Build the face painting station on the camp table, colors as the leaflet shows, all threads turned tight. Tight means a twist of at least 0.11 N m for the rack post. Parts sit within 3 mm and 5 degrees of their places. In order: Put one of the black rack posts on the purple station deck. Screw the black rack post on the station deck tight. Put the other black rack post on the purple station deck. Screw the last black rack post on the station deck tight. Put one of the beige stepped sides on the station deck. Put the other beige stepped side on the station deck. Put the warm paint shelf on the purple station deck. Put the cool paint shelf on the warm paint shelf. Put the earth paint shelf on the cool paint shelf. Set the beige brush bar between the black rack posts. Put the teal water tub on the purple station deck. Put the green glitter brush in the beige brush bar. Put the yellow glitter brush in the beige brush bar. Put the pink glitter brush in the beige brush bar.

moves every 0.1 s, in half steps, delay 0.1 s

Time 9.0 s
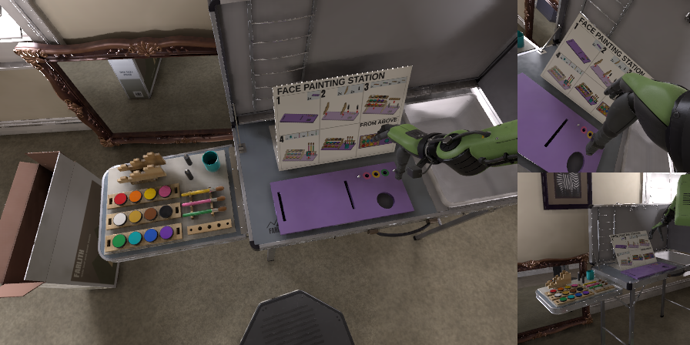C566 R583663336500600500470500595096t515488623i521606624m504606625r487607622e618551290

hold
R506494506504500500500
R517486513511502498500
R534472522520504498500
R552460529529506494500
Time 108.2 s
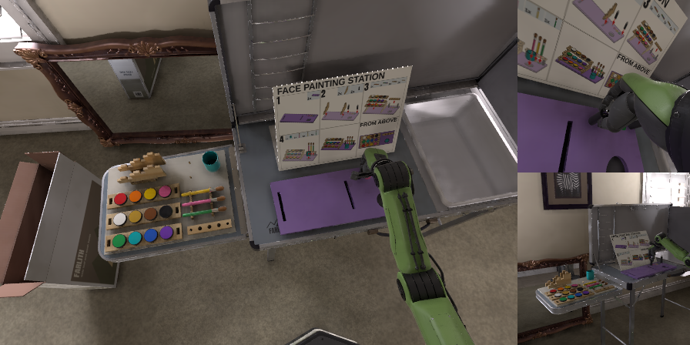C566 R582707346500600500519500598005t511532624i519559624m506545569r490542561e600689258

Rt505499499i498503500
Rt504496499i498506500
Rt501496500
Rt495498500i503503500
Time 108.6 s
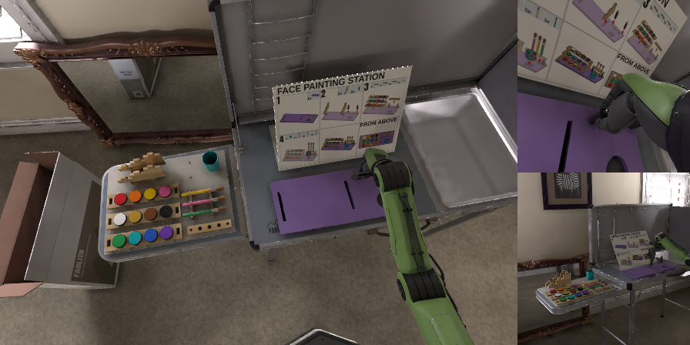C566 R583707346500600500519500598009t515529624i516562625m506545569r490542561e600689258

Rt489502500i509499500
Rt487506500i513495500
Rt490508500i509493500
Rt499509500i502491499
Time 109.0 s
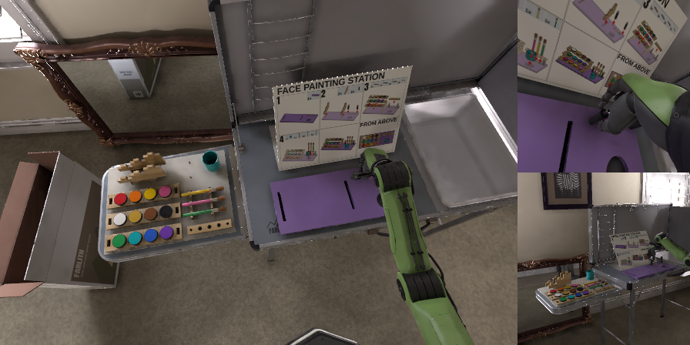C566 R582707346500600500519500598010t506530624i525563625m506545569r490542561e600689258

Rt507512499i495488497
Rt512514497i493486495
Rt513510499i495491497
Rt513509498
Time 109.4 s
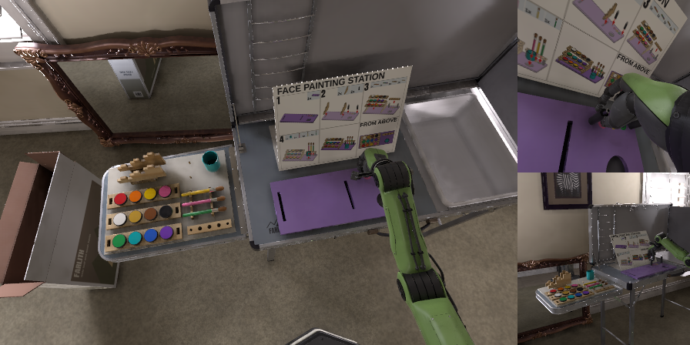C566 R582707346500600500519500598000t504537624i526555624m506545569r490542561e600689258

Ri496491496
Rt513511496i496490495
Rt512513496i495489495
Rt512514495
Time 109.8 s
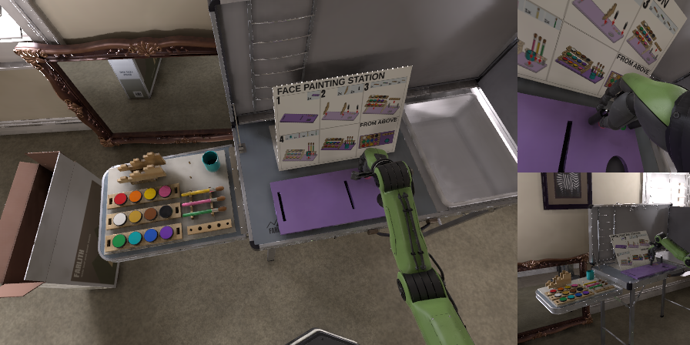C566 R583707346500600500519500598002t506534624i524557625m506545569r490542561e600689258

Rt512515495i496488495
Rt511516494
Rt510517494
Rt504500499i498502500
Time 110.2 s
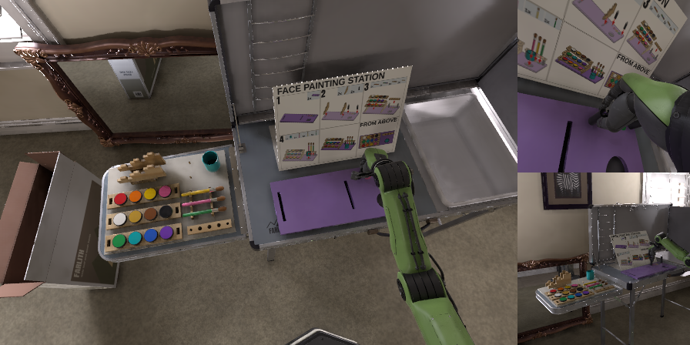C566 R583707346500600500519500598006t512531625i518559625m506545569r490542561e600689258

Rt503497499i498505500
Rt502497500i498506500
Rt498498500i502504500
Rt491500500i508501500
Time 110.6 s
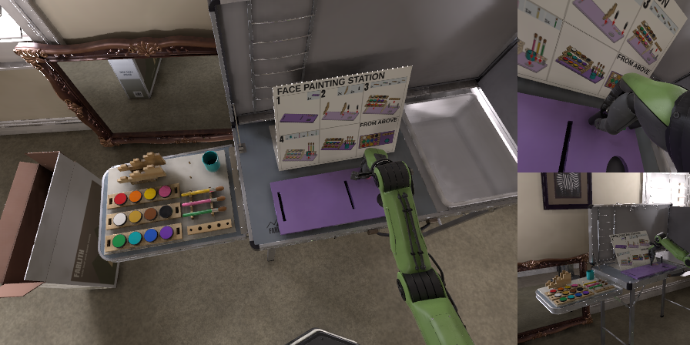C566 R582707346500600500519500598011t516529624i515563625m506545569r490542561e600689258

Rt487504500i512496500
Rt487507500i511494500
Rt495508500i505492499
Rt505511499i498489498
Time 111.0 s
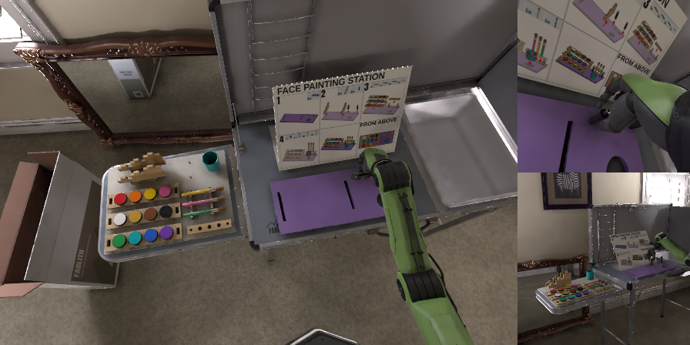C566 R582707346500600500519500598007t503531624i527562625m506545569r490542561e600689258

Rt511514498i493486496
Rt514510498
hold
Ri496492496
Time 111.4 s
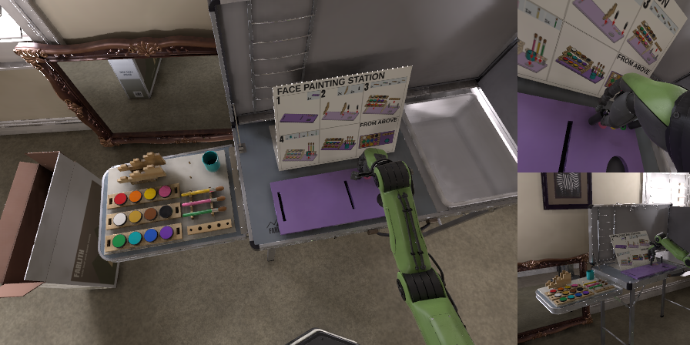C566 R582707346500600500519500598000t505538624i525554625m506545569r490542561e600689258

Rt511510497i496491495
Rt511511496i495490495
Rt512513495
Ri496488495
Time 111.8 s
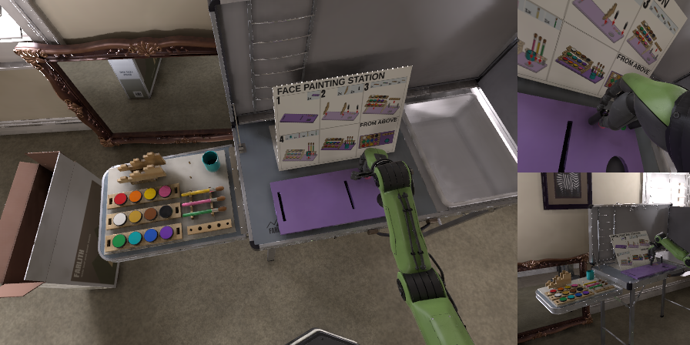C566 R582707346500600500519500598002t508534624i522557625m506545569r490542561e600689258

hold
Rt509516494
Rt504501499i498501500
Rt503498499i498504500
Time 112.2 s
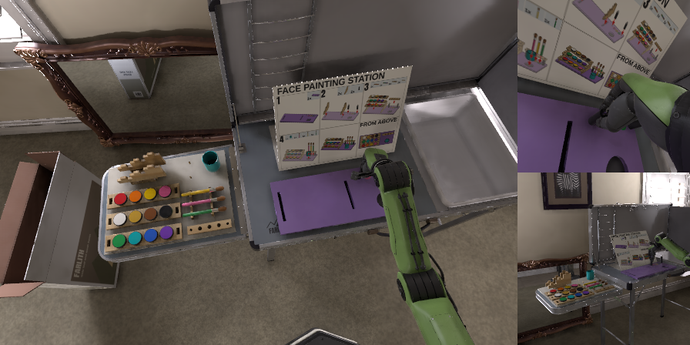C566 R583707346500600500519500598006t513531625i517559625m506545569r490542561e600689258

Rt503496500i499506500
Rt500497500i501504500
Rt494499500i506502500
Rt488503500i511497500
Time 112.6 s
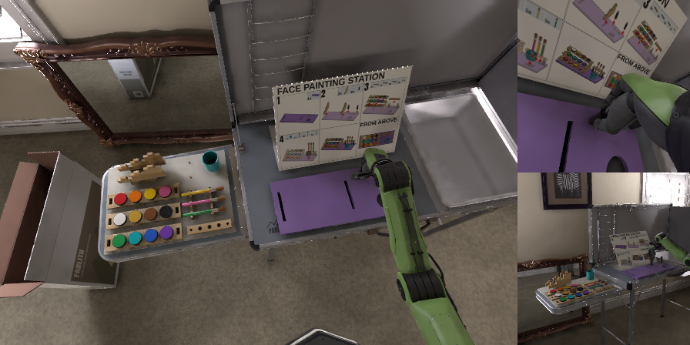C566 R582707346500600500519500598012t516528624i516565625m506545569r490542561e600689258

Rt486507500i512494500
Rt491508499i507493499
Rt500510499i500491498
Rt509513498i495487496
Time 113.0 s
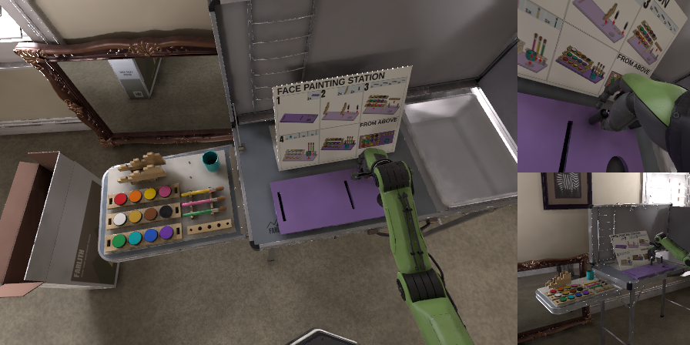C566 R582707346500600500519500598004t502533624i529560625m506545569r490542561e600689258

Rt512514498i493486496
Rt513509499i495491497
Rt513509498
Ri496491495
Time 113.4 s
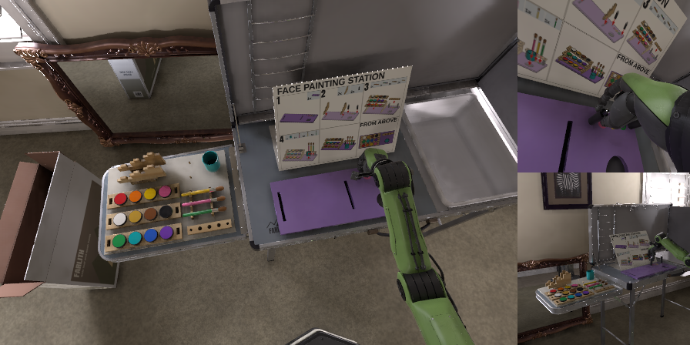C566 R582707346500600500519500598000t504536624i525555625m506545569r490542561e600689258

Rt513511496i495490495
Rt513513496
Rt513514495i496489495
Ri496488495
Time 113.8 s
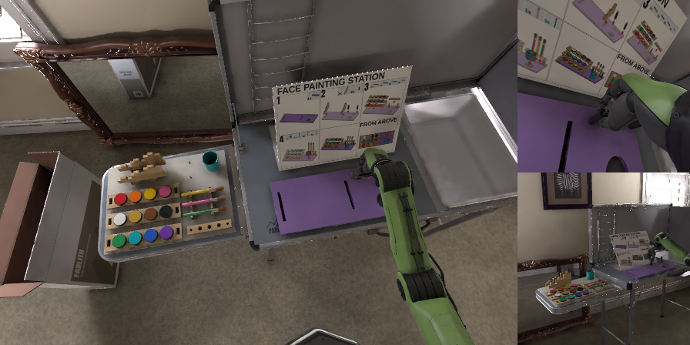C566 R582707346500600500519500598003t508533624i522557625m506545569r490542561e600689258

Rt511516494
Rt510517494
Rt503500499i499503500
Rt502497499i499506500
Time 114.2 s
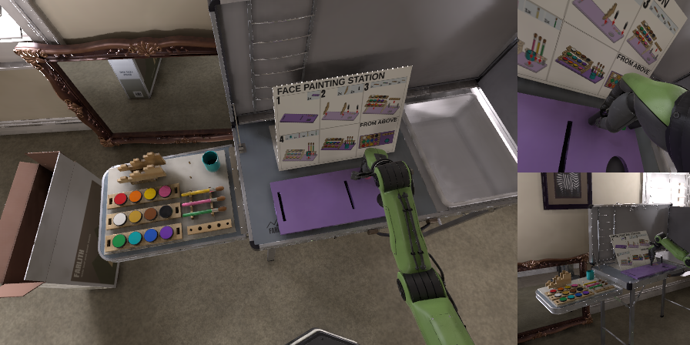C566 R583707346500600500519500598006t514531624i516559625m506545569r490542561e600689258

Rt501496500
Rt497498500i504503500
Rt490501500i509499500
Rt486505500i512495500
